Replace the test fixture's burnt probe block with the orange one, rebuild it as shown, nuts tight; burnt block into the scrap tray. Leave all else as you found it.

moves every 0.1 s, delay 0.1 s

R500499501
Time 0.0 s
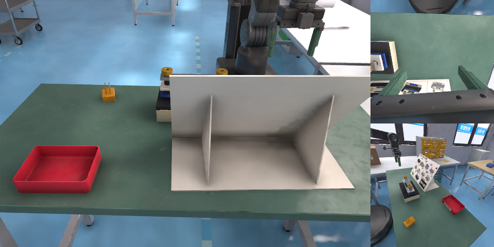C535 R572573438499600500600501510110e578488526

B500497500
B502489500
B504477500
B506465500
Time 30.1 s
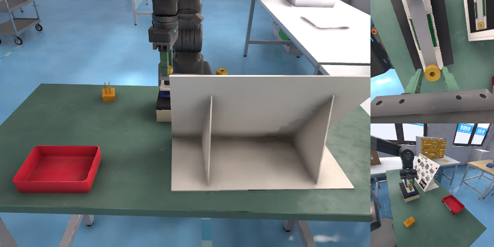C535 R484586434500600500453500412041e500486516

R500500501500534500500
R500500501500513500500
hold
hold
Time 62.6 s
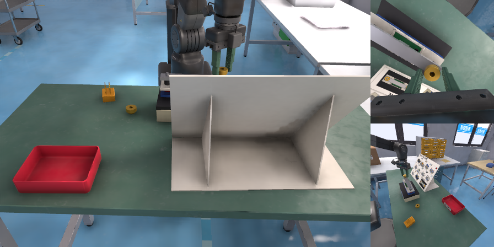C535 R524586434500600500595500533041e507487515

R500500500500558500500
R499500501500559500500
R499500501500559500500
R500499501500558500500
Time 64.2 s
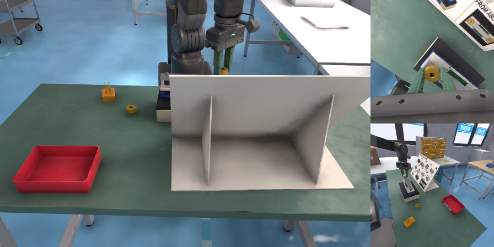C535 R524586433500600500428500430032e507487515

R500499501500496500500
R500499501499476500500
R500499501499454500500
R499499501500444500500
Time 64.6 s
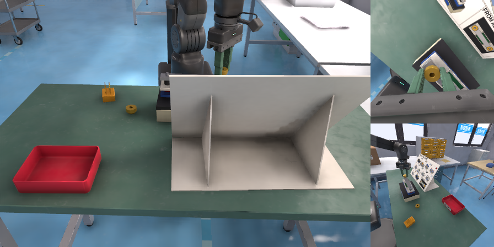C535 R524586434500600500466500406032e507487515

R499499501499442500500
R499499500499441500500
R499499500499441500500
R499499500499441500500
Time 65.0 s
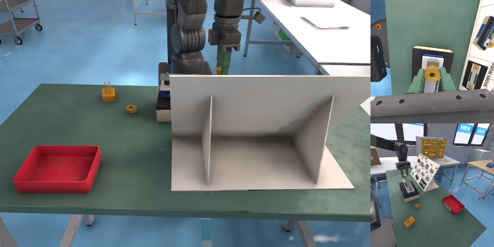C535 R524586434500600500550500414032e507487515

R499499500499441500500
R500499500499442500500
R500499500499442499500
R500499499500441499500
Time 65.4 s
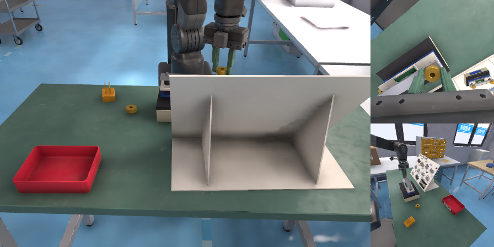C535 R524586434499600500598501483032e507487515

R500499499500441499500
R500499499499441499500
R500499499499441499500
R501499499500442499500
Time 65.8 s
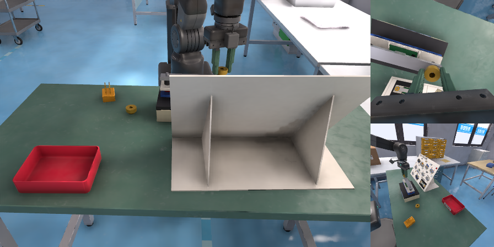C535 R524586434499600500583501556032e507487515

R501499500500442499500
R501499500500441499500
R501499500500441499500
R501499500500441499500
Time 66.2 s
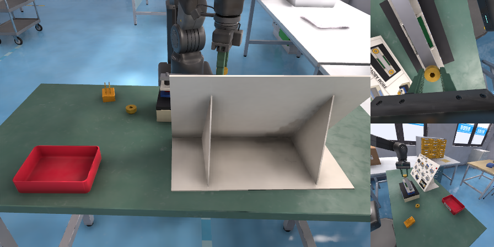C535 R524586434499600500500500600032e507487516

R501499500500441499500
R501499500500442499500
R501498501500442499500
R501498501500441500500
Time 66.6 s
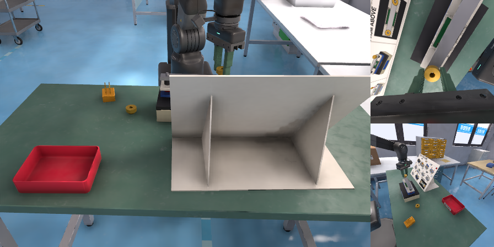C535 R524585434500600500423500564032e507487516

R501498501500445500500
R500499501500466500500
R500499501500488499500
hold
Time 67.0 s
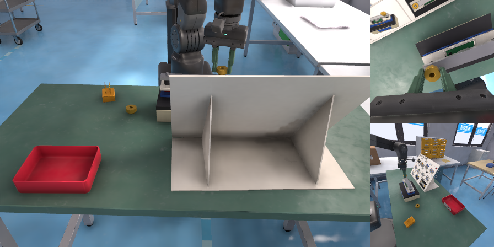C535 R524585433500600500404500528032e507487516

R500499501500500500500
R500498501
R500494501500501500500
R502491502500503500500
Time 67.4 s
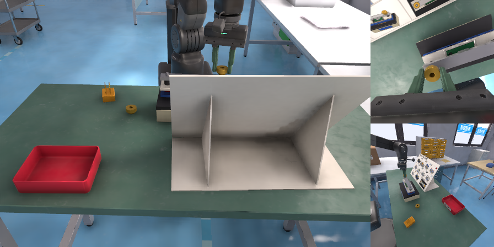C535 R524584434500600500404500528032e507487516

R507492508500510500500
R513495516500518500500
R522503525500526500500
R529512531500531500500
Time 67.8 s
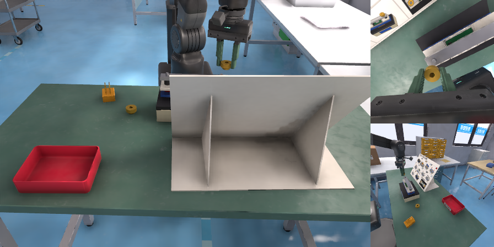C535 R530583440500600500414500551032e506486521

R531527530500533500500
R528540526501533499500
R526548521501532499500
R524549518500531499500
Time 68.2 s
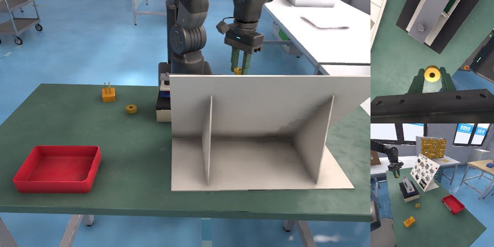C535 R544601452500600500453500588032e510486519

R519547515500528500500
R514541512500524500500
R507530506500516499500
R502519502500507499516
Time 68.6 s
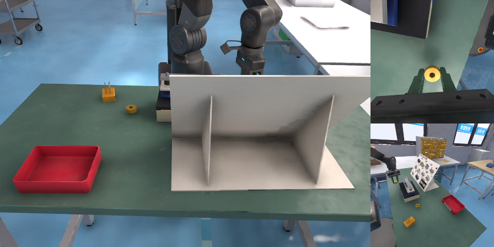C535 R549616456500600500479500598032e520489512

R499509501
hold
R499499500500500500500
hold
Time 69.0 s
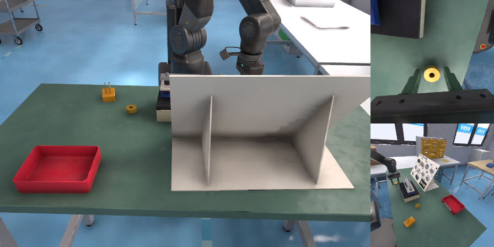C535 R549618456500600500481500598048e521490510

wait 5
R499500500
hold
hold
R499494501
R499486500
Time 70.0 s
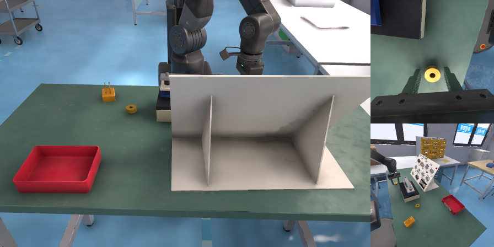C535 R549618456500600500481500598048e521490510

R495473498500502500500
R491463494500503500526
R484456489500504500500
R479453485500504500500
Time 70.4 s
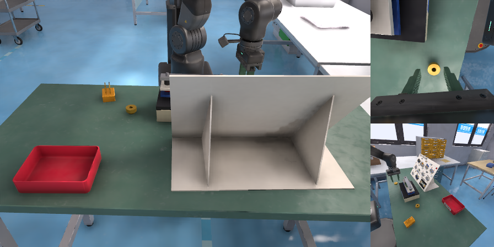C535 R545603453500600500485500599055e512487518

R475452483500504500500
R472454482500504500500
R465461480500505500500
R458471479500505501500
